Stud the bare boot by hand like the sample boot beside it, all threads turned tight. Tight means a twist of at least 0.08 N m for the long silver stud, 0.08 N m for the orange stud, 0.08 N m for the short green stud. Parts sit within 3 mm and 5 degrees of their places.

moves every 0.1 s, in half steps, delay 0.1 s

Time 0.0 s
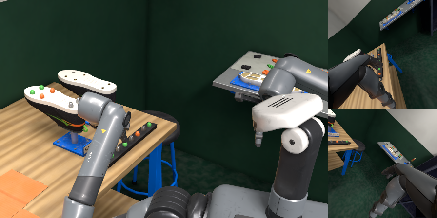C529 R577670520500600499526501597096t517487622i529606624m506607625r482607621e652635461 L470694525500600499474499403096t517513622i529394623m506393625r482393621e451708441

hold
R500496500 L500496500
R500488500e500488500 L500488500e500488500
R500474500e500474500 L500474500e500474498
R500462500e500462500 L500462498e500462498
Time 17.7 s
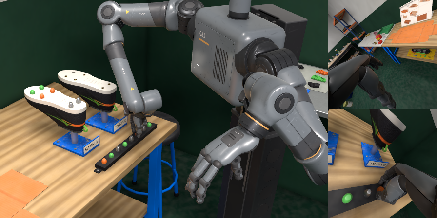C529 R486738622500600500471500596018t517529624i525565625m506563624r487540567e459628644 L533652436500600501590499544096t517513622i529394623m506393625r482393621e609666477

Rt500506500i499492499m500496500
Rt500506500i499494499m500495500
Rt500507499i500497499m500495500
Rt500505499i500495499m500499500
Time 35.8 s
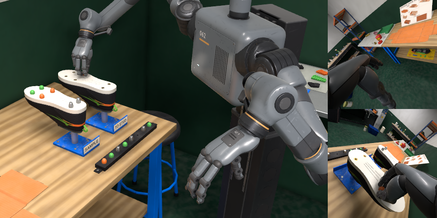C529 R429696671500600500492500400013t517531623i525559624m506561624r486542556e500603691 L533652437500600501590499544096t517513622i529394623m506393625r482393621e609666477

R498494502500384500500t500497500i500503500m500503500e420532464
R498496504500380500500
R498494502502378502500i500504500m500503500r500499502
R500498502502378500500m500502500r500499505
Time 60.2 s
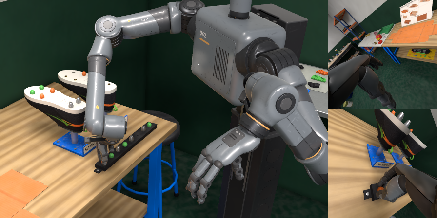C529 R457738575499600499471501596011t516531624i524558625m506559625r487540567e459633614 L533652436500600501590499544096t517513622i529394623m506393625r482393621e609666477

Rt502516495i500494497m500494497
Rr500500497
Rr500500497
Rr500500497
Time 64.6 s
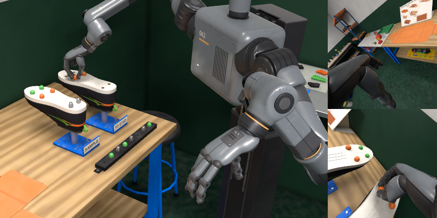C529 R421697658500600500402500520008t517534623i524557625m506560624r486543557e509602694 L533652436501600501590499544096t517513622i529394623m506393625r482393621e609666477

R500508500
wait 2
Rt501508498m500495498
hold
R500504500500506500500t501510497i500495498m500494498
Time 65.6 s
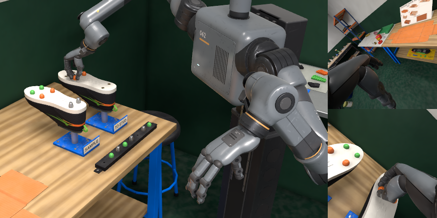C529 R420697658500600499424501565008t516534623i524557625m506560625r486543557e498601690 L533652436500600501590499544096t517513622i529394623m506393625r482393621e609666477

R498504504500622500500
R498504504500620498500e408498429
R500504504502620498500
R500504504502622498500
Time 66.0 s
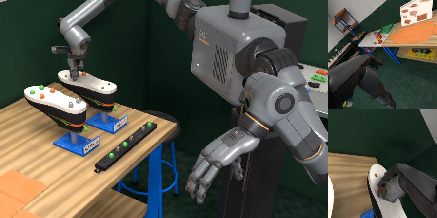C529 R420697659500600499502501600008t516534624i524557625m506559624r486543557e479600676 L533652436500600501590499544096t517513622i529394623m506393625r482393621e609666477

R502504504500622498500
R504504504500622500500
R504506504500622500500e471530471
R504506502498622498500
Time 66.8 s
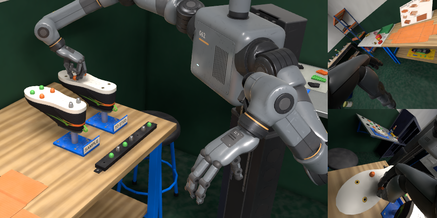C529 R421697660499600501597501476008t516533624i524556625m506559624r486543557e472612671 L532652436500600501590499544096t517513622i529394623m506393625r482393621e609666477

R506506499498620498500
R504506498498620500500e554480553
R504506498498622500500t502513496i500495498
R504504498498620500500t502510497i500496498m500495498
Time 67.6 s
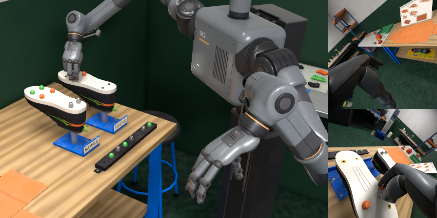C529 R422697659500600501488501401011t516532624i524558624m506562625r486543557e494604689 L533652436500600501590499544096t517513622i529394623m506393625r482393621e609666477

R498496500500398498500t500497500i500502500m500501499
R496496502500384498500t500494500i501507500m500505499r500499501e420530446
R498494502500380500500t501496500i501507500m500504500r500499505
R498492500500378500500t501498500r500497507
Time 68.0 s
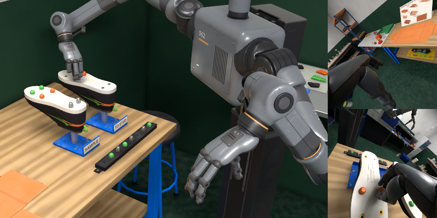C529 R421696659499600500564500423021t516527624i525563624m506565624r487542558e479610679 L532652437501600501590499544096t517513622i529394623m506393625r482393621e609666477

R500496500502380500500r500498507
R498498500502380500500t500501500r500499505
R496498500502380500500e472486463
R496498498502380500500
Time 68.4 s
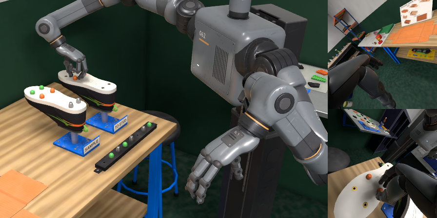C529 R421696659500600499599500513022t517527624i525566624m506566624r487540566e471611670 L532652436501600501590499544096t517513622i529394623m506393625r482393621e609666477

R496498498502380500500r500500501
R498498498502380502500
R498498498502380502500
R498498498502380502500e531464525
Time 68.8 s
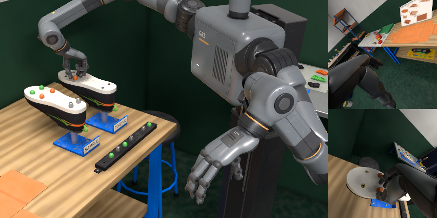C529 R421696659500600500562500578021t517528624i525566624m506566624r487540567e473605671 L532652436501600501590499544096t517513622i529394623m506393625r482393621e609666477

R498498498502378500500
R500498496500380500500
R500500496500380500500
R500502498500382502500
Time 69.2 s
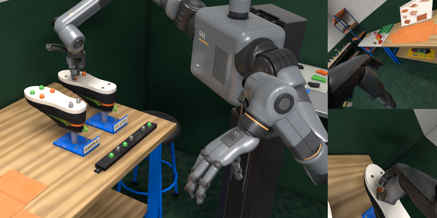C529 R420696659501600500466501594021t517528624i525566624m506566624r487540567e485600681 L532652436501600501590499544096t517513622i529394623m506393625r482393621e609666477

R502504498500380502500
R504508498500382500500t500503500i500499500m500498500
R504508498500388500500t500505500i500497500m500495500
R502506500500402500500t500505500i500497500
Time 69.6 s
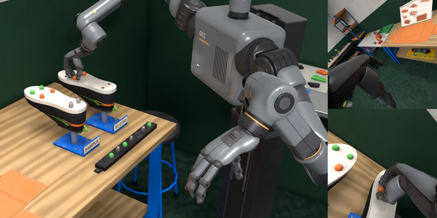C529 R421697658501600500411501545018t517530624i525565624m506564624r487540567e503601692 L533652437501600501590499544096t517513622i529394623m506393625r482393621e609666477

R500504500498442502500t500505500i500496500m500495500
R498502502498480502500t500505500i500496500m500501500
Rt500499500m500501500
Ri500496501
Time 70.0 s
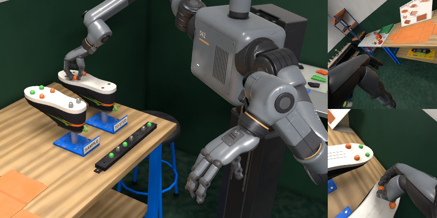C529 R421697658500600500402500520012t517532624i525561624m506562625r487540567e508601694 L533652436500600501590499544096t517513622i529394623m506393625r482393621e609666477

R498502500498508500500t500499499i500496500
R500502502498542498500i499495500
R498502502500580498500t501506499i500498499m500498499
R498502502500604500500t501509498i500496498m500496498r500500498
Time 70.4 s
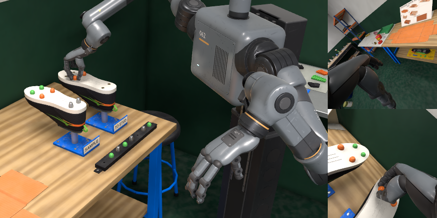C529 R420698658501600499412501548012t517532623i524558625m506562625r487540567e502601692 L533652437500600501590499544096t517513622i529394623m506393625r482393621e609666477

R498500502502616500500t501513497i500495498m500495498r500500497e406492448
R498500504502622500500t501513496i500494498m500495498
R498500504502620500500m500494498r500500497
R501500506500620500500t502513496r500500497e427508437
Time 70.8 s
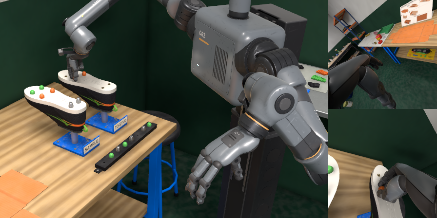C529 R420698658500600500491500600009t516534623i524558625m506561624r487540563e483600679 L532652436501600501590499544096t517513622i529394623m506393625r482393621e609666477

R503500506500620500500r500500497
R505500506500620500500r500500497
R504500504498620500500
R506502503498622500500r500501497
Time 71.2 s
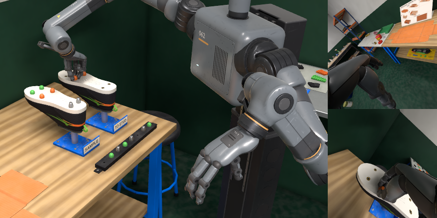C529 R420698659499600500564500577009t516534623i524557625m506561624r487540560e472605670 L532652436501600501590499544096t517513622i529394623m506393625r482393621e609666477

R506502503498620500500e480534486
R508502501498618500500
R508502499498618500500r500501499
R508502499498620500500
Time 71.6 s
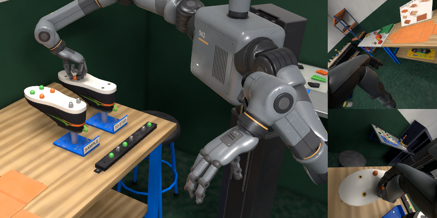C529 R420698660500600501600500498009t517533623i524557624m506560624r487541557e471612669 L532652436501600501590499544096t517513622i529394623m506393625r482393621e609666477

R506502499498620500500
R506502499498622502500e542494550
R506502495498620502500 L504500498
R504502496496620502500
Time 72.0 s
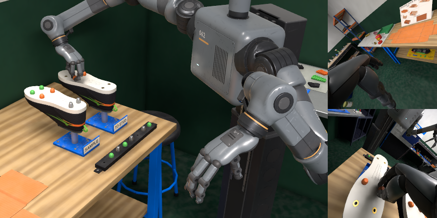C529 R421698659500600502561501420009t516533623i524557624m506560624r487542557e479611679 L532652437501600501590499544096t517513622i529394623m506393625r482393621e609666477

R502502496496618502500t502511497i500497499m500497499r500501499
R502500496498614502500t501504499i500499499m500499499r500501500
R502498496498594502500t500499500i500501500m500501500r500499500
R500494498498520502500t500499500i500501500m500501500r500499501
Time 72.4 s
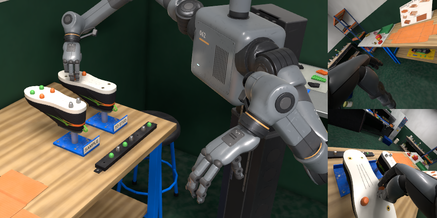C529 R421697659501600500485501401011t515532624i524557624m506561624r486543557e494605689 L533651437501600501590499544096t517513622i529394623m506393625r482393621e609666477

R500492502500442502500t501499500i500502500m500502500
R498494502500398502500t501498500i500503500m500502500e431526461 L496500500
R496496504500384500500t500496500i501507500m500504500r500500501
R496494502502380500500t500496499i501507500r500499505
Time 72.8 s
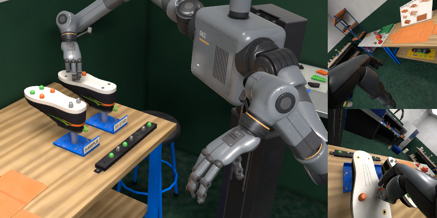C529 R421696659500600500544500410016t516529624i525561624m506564624r487542558e483609682 L533651437501600501590499544096t517513622i529394623m506393625r482393621e609666477

R500496502502378500500t500498500r500499505
R498496502502378502500r500499506 L502500498
R498498504502378502500r500499505e463496456
R496500502502378500500
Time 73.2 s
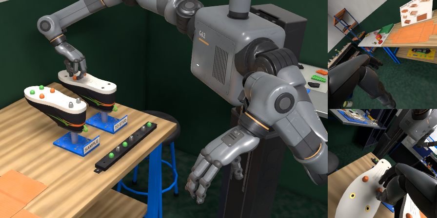C529 R421695659499600500598501479022t516527624i525566624m506566624r487540565e472612672 L533651436501600501590499544096t517513622i529394623m506393625r482393621e609666477

R496500500502378500500r500500502
R496500500502378500500
R496498502502376500500e510464503
R498498502500378502500 L502500502
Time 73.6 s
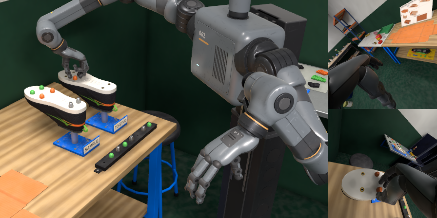C529 R420696659500600500578500563022t516527624i525566624m506566624r487540567e472606669 L532652436501600501590499544096t517513622i529394623m506393625r482393621e609666477

R498498500500378502500
R498500498500380500500
R500500496502380500500
R500500498502378502500
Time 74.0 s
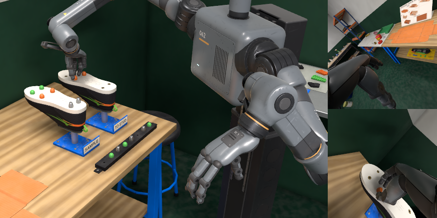C529 R420696659500600500499500600022t516527624i525566624m506566624r487540567e481601678 L532652436501600501590499544096t517513622i529394623m506393625r482393621e609666477

R500502498500380502500
R502506498500382500500
R504508498500382500500t501503500i500499501m500498501
R504508498500390500500t501506500i500497501m500496501e585508543
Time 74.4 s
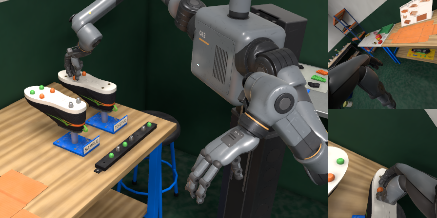C529 R420697658501600500422500562021t516528624i525566624m506566624r487540567e498601690 L533652437501600501590499544096t517513622i529394623m506393625r482393621e609666477

R504508500500402500500i500496500m500495500
R502504498498440500500t500505500i499494500m500494500
Rt500505500i499494500m500497500
R498500502498498500500t500499500i499494500m500500499
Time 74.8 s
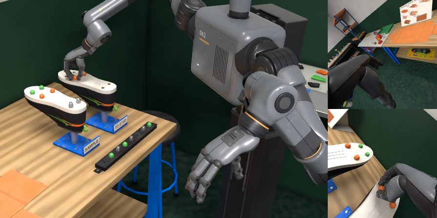C529 R421697658501600500402501520011t517533624i525560625m506561625r487540567e507602694 L533652437501600501590499544096t517513622i529394623m506393625r482393621e609666477

Rt500503499i500498499m500497499
Rt501508497i500497498m500495498r500500499
R500502500498508500500t501512496i500497498m500494498r500500497
R500502500498542500500t501511497i500496499
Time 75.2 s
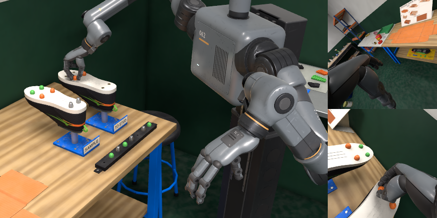C529 R421698658501600499403501526009t517533623i525559624m506560625r487540565e507602694 L533652437500600501590499544096t517513622i529394623m506393625r482393621e609666477

R498502500500580500500r500500497
R496502502500606500500r500500497
R496502502500616500500t501511497i500495498m500494498r500500497
R498502504500620500500t501513496i500494498m500493498r500500497
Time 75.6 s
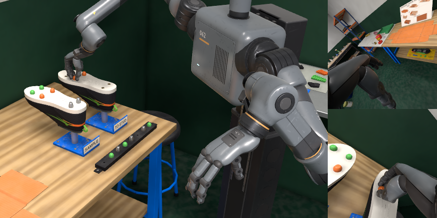C529 R420698658500600499440501580009t517533624i525559625m506560625r487540561e493600687 L533652436500600501590499544096t517513622i529394623m506393625r482393621e609666477

R498502504502622498500t501514496r500500497e410502433
R500502504500622498500
R500502504500622498500m500494497r500501498e435514441
R502502504500622498500
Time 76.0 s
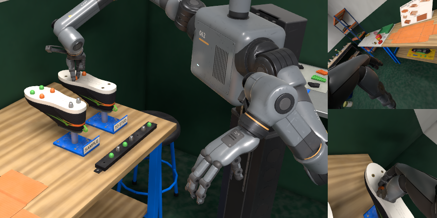C529 R420698659499600499525501597009t517533624i525558624m506559625r487541558e476602674 L533652436501600501590499544096t517513622i529394623m506393625r482393621e609666477

R504502504500620498500
R504502504500620500500r500501499
R504502502498620500500
R506502501498620500500e496530500
